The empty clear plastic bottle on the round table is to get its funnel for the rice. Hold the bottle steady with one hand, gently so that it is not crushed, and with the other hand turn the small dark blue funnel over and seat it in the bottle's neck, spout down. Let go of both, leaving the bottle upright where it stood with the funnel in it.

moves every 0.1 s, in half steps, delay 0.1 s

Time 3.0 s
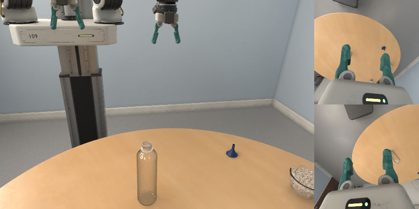C525 R429527444500600500598500517072e376437488 L509540462500600500598500517072e464437502

R498550501e503544497 L497548503e503544497
R497544503e500542500 L498544501e501544498
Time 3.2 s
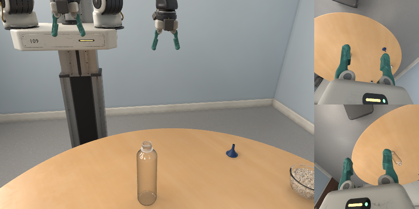C525 R430531444500600500598500517072e377442487 L509544462500600500598500517072e464442502

R497540503e498542501 L498540501e500544500
R497542503e498544501 L497540503e498544501
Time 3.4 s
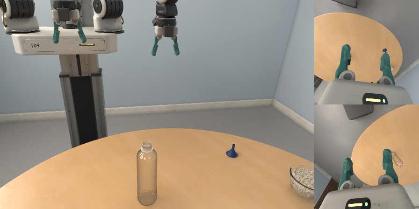C525 R430537444500600500598500517072e376446488 L509550462500600500598500517072e465446501

R496542501e500544500 L497542503e498544501
R497542503e501544502 L496540501e498544501
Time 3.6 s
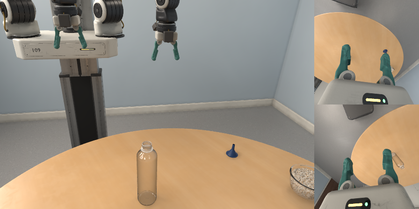C525 R429540444500600500598500517072e376451487 L509553462500600500598500517072e464451501

R499542502e500544500 L498540501e500544500
R499542502e498544501 L499540502e501544502
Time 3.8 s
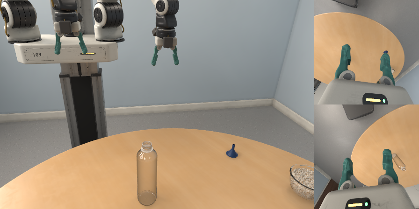C525 R429545444500600500598500517072e376455488 L509557462500600500598500517072e464455502

R496542501e500544500 L497544503e500544500
R496540501e501542502 L497542503e500542500
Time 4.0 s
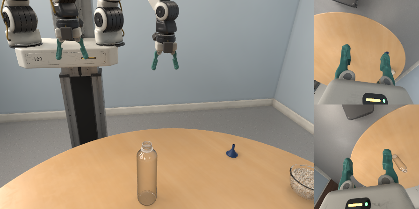C525 R430549444500600500598500517072e376460488 L509562462500600500598500517072e464460502

R496540501e500542500 L496540501e500542500
R499540502e498542501 L498538501e498542501
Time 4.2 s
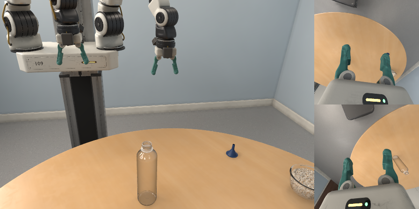C525 R429554444500600500599500517072e377464488 L509567462500600500598500517072e464464502

R499544502e500544500 L498542501e500544500
R496542501e500544500 L499542502e500544500
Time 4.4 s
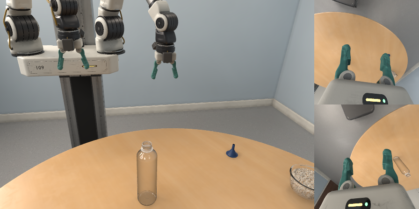C525 R430559444500600500598500517072e377469488 L509572462500600500598500517072e464469502

R496540501e498542501 L499540502e499542502
R497542503e500544500 L496542501e500544500
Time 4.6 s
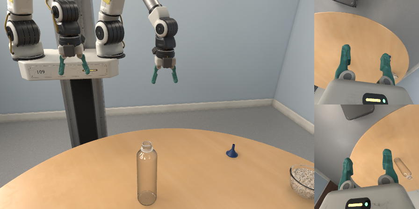C525 R429562444500600500598500517072e376473488 L509576462500600500598500517072e464473502

R499542502e500544500 L496540501e498544501
R498542501e500544500 L499542502e500544500
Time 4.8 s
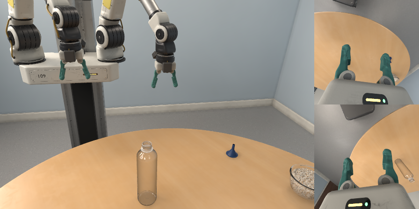C525 R429568444500600500598500517072e376478488 L509581462500600500598500517072e464478502

R498544501e500544500 L499542502e500544500
R497542503e498544501 L498540501e500544500
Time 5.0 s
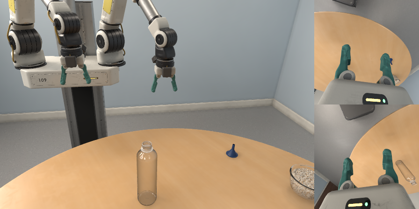C525 R429572444500600500598500517072e377482487 L509585462500600500598500517072e464483501

R497540503e499542502 L496538501e499542502
R496540501e499542502 L497540503e499542502
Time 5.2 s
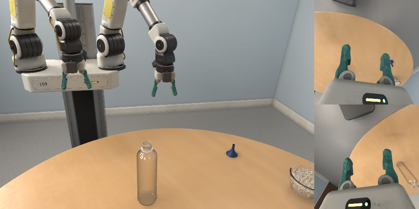C525 R429576444500600500598500517072e376487488 L509589462500600500598500517072e464487502

R498542501e500544500 L497544503e500544500
R498542501e500544500 L498542501e500544500
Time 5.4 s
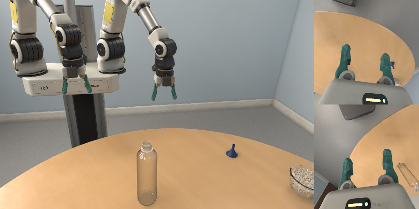C525 R429581444500600500598500517072e376491488 L509594462500600500598500517072e464491502

R499542502e500544500 L498542501e500544500
R499542502e500544500 L498542501e500544500
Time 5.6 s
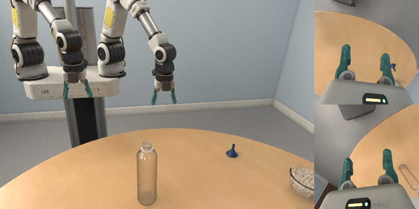C525 R429585444500600500598500517072e376496488 L509598462500600500598500517072e464496502

R497544503e500544500 L499542502e500544500
R496542501e500544500 L499540502e498544501
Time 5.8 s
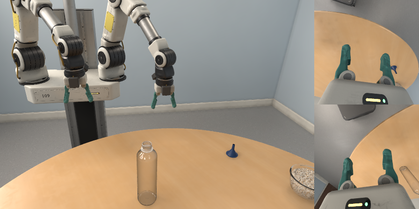C525 R429590444500600500598500517072e376500488 L509603462500600500598500517072e464501502

R498538501e498542501 L498536501e497542503
R498532501e497542503 L496532501e495542504
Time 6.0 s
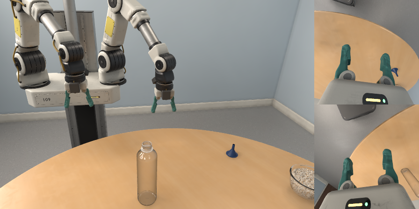C525 R429595444500600500598500517072e376505488 L509608462500600500598500517072e464505502

R499526502e495538504 L497526503e495536505
R499518502e497526503 L499518502e497524503
